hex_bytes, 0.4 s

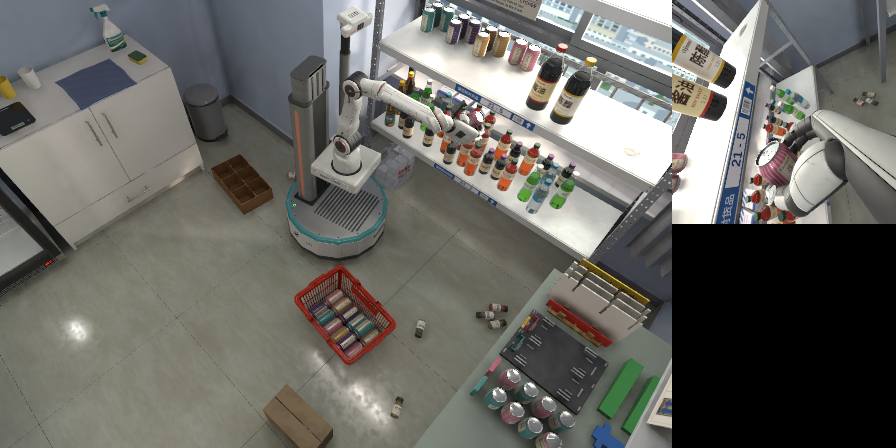R 634 1310 1542, 42 28 87, 67 55 -50, 58, tips 22 26 176, 33 105 178, 8 106 178, -14 61 80, -31 60 73. Base. Camera 2333, 0 81 59, 100 -1 0

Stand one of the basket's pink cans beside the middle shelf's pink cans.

A1D67579683381461BADD800800800800800800800800800800800800800800800800800800
